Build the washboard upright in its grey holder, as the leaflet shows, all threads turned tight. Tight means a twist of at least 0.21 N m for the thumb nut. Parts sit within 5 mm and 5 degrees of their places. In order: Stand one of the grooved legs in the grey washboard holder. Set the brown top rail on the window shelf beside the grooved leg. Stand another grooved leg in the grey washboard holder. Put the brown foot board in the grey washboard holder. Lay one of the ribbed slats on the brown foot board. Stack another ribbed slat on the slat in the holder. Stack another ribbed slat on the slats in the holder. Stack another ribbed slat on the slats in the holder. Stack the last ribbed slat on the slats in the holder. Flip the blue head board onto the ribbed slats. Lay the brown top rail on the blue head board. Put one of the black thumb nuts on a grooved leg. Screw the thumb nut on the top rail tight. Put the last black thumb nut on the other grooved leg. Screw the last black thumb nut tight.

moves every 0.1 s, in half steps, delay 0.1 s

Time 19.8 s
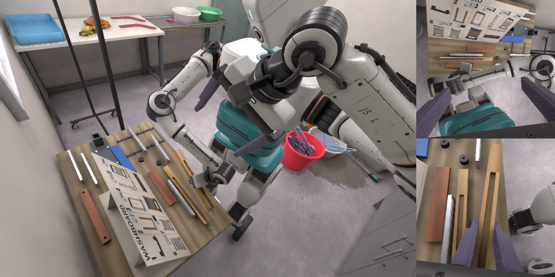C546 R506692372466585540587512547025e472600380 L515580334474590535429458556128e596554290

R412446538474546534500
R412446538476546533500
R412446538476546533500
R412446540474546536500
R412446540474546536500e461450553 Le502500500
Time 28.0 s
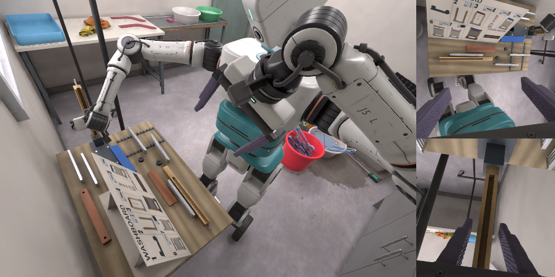C546 R383662425447553566422500438048e437584440 L515580334474590535429458556128e595555289

R532492448505482495500
R527482440513468490500e499482478
R516478439516454486500e501472492
R503478443518446482500e499476508
R487484449520444481500e499486522
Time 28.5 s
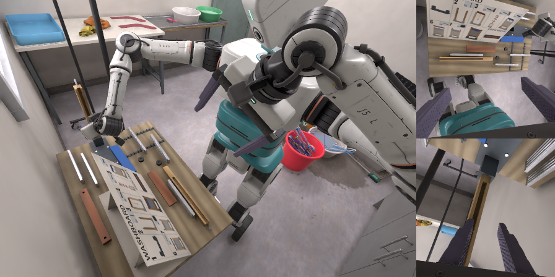C546 R389658410434552553444513418044e437581435 L515579334474590535429458556128e595555290

R470490453520444481500e499500536 Le500504500
R458496457518444482500e498510549
R454498459518444482500e500506550
R459502463518444482500e502500548
R469510464516444484500
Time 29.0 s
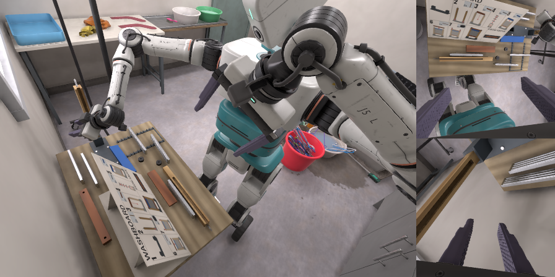C546 R379656398423558525497535406044e437580445 L515580334474590535429458556128e595555289

R482518466516442484500
R492526469516442486500e506508550
R498528470514442486500
R500530472514442486500
R500530470514442486500
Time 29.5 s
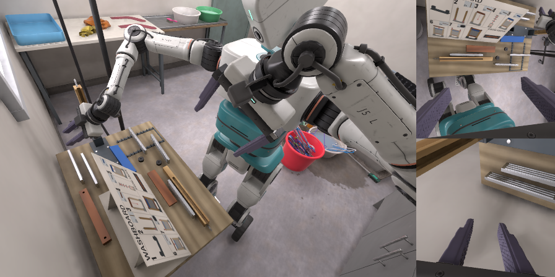C546 R376662389427568493549545425044e439581458 L515580334474590535429458556128e595555289

R500532472516442486500e503504524
R504532469516442486500e504506514
R515536460516442486500
R526540448515442488500
R536546437515440488500e490510457
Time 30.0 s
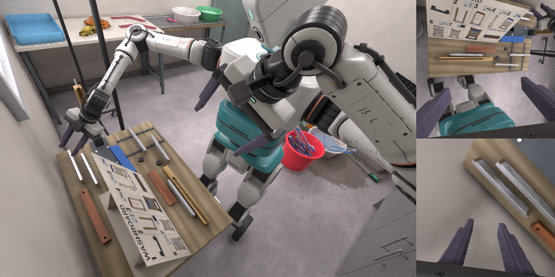C546 R378672379448580469585543470044e440581461 L515580334474590535429458556128e595555289

R544552432517440488500
R547552429517440490500
R550552431517440490500
R548552431517440490500
R548552433517442490500
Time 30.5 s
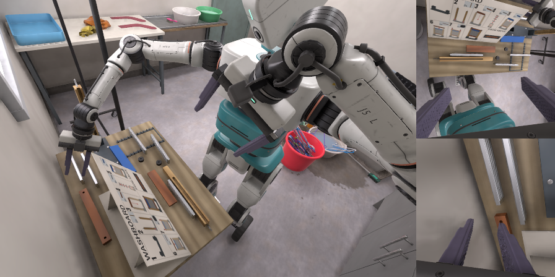C546 R390685361478589461590534526044e437586445 L515580334474590535429458556128e595555289

R545552440515446490500
R538550451513452492500
R524542469508470497500
R510530487504486499500
R500514498
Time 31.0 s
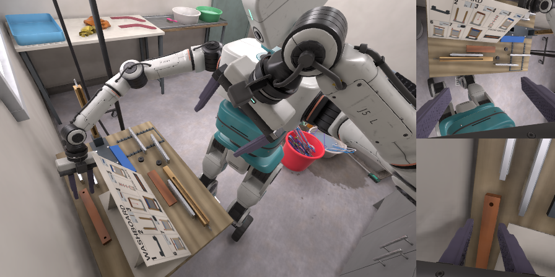C546 R399698348499594467575523563044e442600423 L515580334474590535429458556128e595555289

hold
hold
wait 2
R500508500
R500518498
R499528496
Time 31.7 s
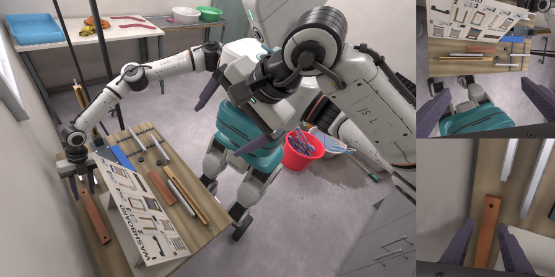C546 R399700348499595468574523563044e443602421 L515580334474590535429458556128e595555289

R499532496
R499526496
R500518498
R500510500
hold
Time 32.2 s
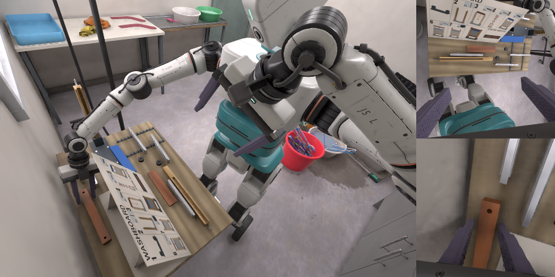C546 R399707347499595468574522564044e446608417 L515580334474590535429458556128e595555289

R500502498500502500460
R500502498500500500460
R500502498498500500460
L500500500
R500502500500500500464
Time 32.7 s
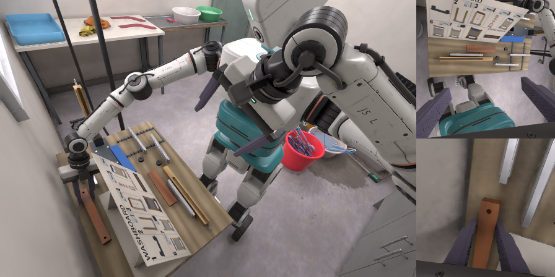C546 R399707347499594467574523563032e447608416 L515580334474590535429458556128e595555289

hold
R500504502
R500496502
R500484500
R500462498e482464518
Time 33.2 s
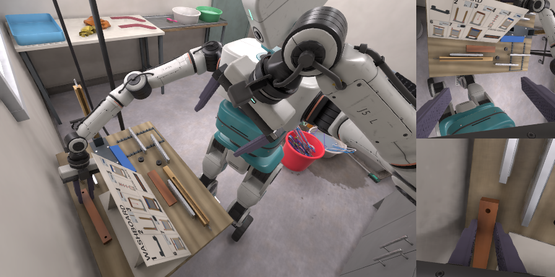C546 R399706347499595468574522563030e446608417 L515580334474590535429458556128e595555289

R500450500
R500456502
R500470502
hold
R500494500
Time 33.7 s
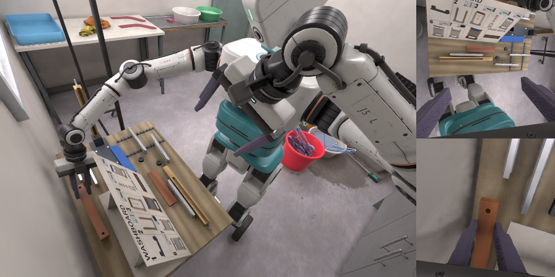C546 R399696347499595468574523563030e442600422 L515580334474590535429458556128e595555289

hold
hold
R499482504496502499500
R497462510494506497500
R495432521491510495500
R496410529487512496500e477444574
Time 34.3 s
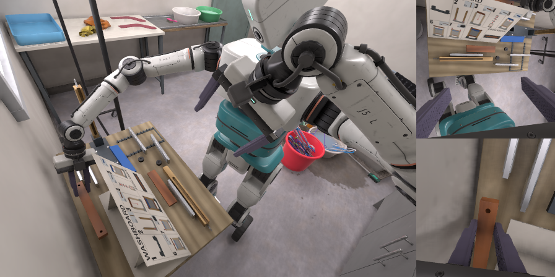C546 R399692348499594465576523561030e440597426 L515580334474590535429458556128e595555289

R494398533487512494500
R494398533487512494500
R492398531487512494500
R494398531487512494500
R500398528489510493500e507464558
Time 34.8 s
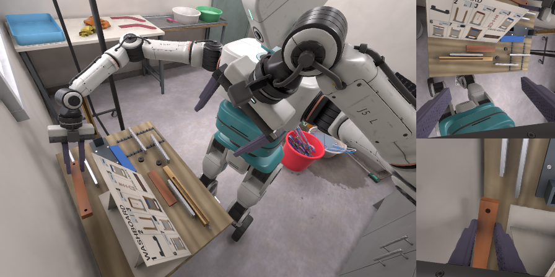C546 R397666356498589455583526549030e437584447 L515580334474590535429458556128e595555289

R509402525
R528406517506496497500
R544410510516486500500
R554418509520482501500
R560434512520480501500
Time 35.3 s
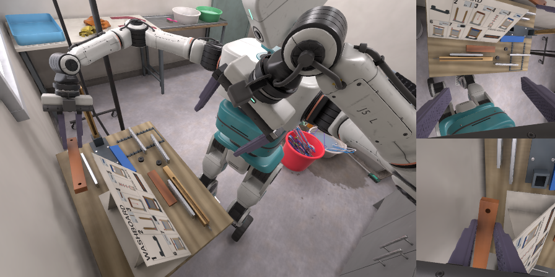C546 R402639362500590456584524549030e439574458 L515580334474590535429458556128e595555289

R573472521520478497500e504472498
R587510531520476495500
R593534536520476495500
R594544538518476496500
R589550535512484496500
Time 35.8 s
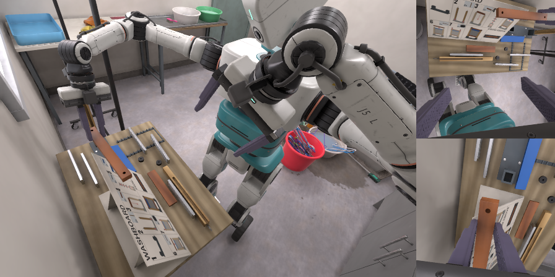C546 R423634369508596474572513569030e440569458 L515580334474590535429458556128e595555289

R585556531508492497500
R582562528502500500500
R580566526500506500500e506518528
R578566524498508498500e507514521
R577568522498506498500
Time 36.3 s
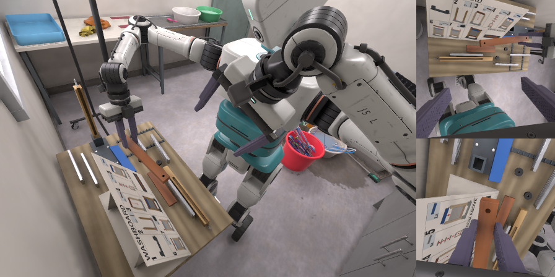C546 R446650377509598481568508573030e441574465 L515579334474590535429458556128e595555289

R577566522498506498500
R580566524498508500500
R580568524498508500500
R578568524498508500500
R578568524498506498500
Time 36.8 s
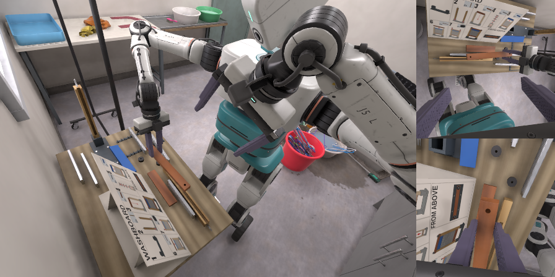C546 R467669384507597478573510568030e441579466 L515579334474590535429458556128e595555290

R578566524498506498500
R576566525498508500500
R574566523496508501500
R561568516496506501500
R544568512
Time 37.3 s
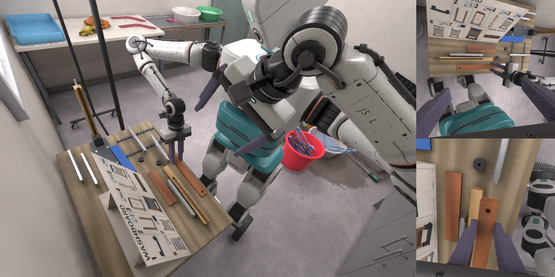C546 R488688390505597476578511562030e439591458 L515580334474590535429458556128e595555290

R521568505500502500500e506542467
R504564501
R500552500
R498536500
R498520498
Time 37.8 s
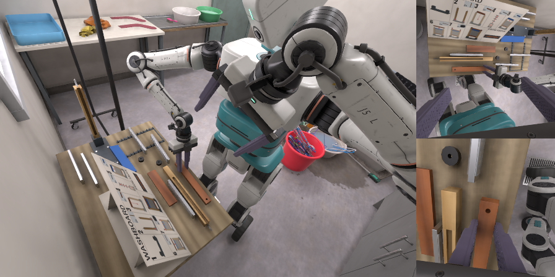C546 R495705392504597475579512561030e441603450 L515580334474590535429458556128e595555289

R498512500500500500500
hold
hold
R498510500500500500516
hold
R498508500
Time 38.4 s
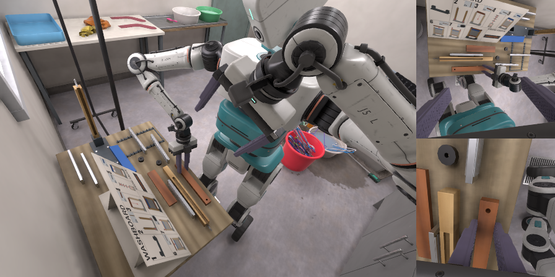C546 R495707392505597475579512561030e441604450 L515580334474590535429458556128e595555289

R498506500
hold
R500496498
R500490500
R500482500
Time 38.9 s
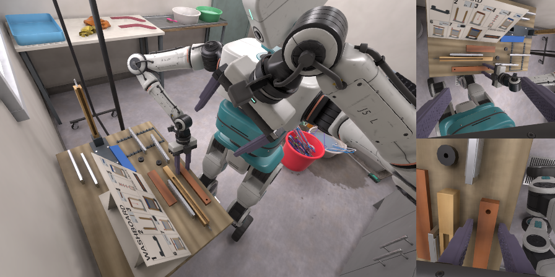C546 R494707392505597475579512561046e441604450 L515579334474590535429458556128e595555289

R500470500
R500460500
R500466500
R500478500
R500490500
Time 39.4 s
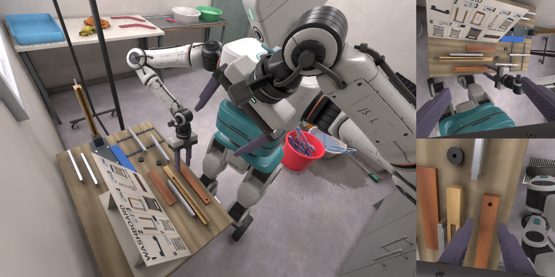C546 R494699392505597475579512561046e440600452 L515580334474590535429458556128e595555289

hold
hold
R500500500 B500500501
B500500508
B500500522
B500500538
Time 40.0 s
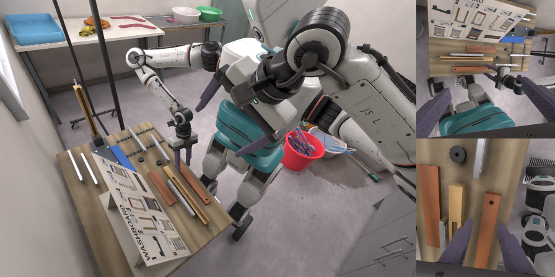C546 R495698391505597475578512562046e440599452 L516580333473590534428458555128e596555290

R502500498 L504500498 B500500551
B500500561
B500500568
B500500570
B500500568
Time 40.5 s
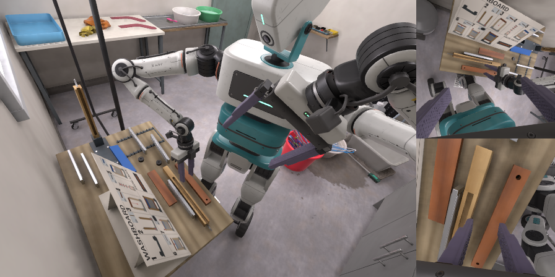C546 R501698375511597477562512577046e434600425 L535580323466590528418458538128e620555298

B500500562
B500500553
B500500541
B500500526
L498500500 B500500510
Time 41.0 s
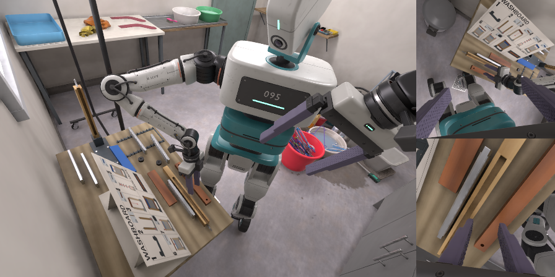C546 R510698362515597480546512588046e434600396 L553580318461590520412457521128e644555312

R498500500 L496500501
hold
hold
hold
R504494487504502503504
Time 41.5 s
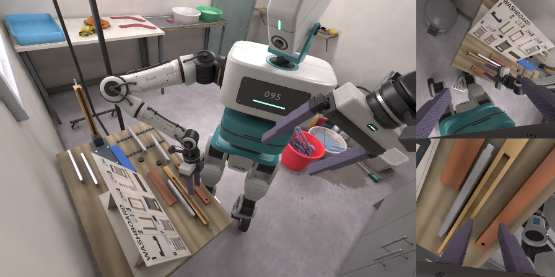C546 R510698362515597480545512589046e435599394 L553580318461590520412458520128e645555313

R511488472509506509500
R516482454516510518500
R521478443523514523500
R521480447526516527500
R519488459526516527500
